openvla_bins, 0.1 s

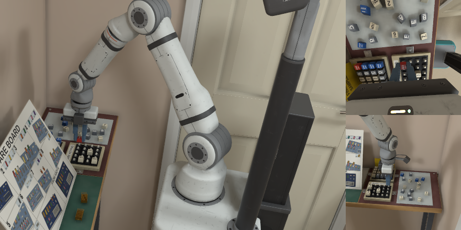R -327 77 1612, -14 85 50, 99 13 5, 17. Base. Camera 977, 13 -85 -51

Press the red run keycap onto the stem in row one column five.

128 131 129 128 127 128 0 128 128 128
